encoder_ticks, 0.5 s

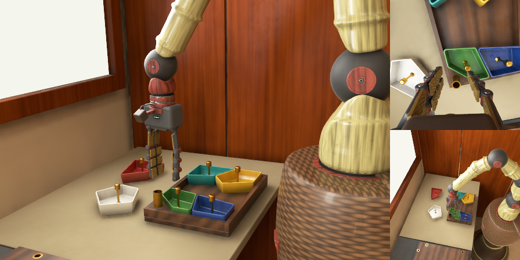R joints 21 6 40 102 0 31 102, 469 -166 123, 0 0 -100, -84 54 -1, 54. Torso joints 255. Base. Camera 333 893 517, 5 -96 -26, -100 -5 -3
2285,2119,2507,3209,2049,2400,3208,54,255,0,0,2048

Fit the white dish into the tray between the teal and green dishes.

2286,2271,2450,3030,2049,2485,3208,54,255,0,0,2048
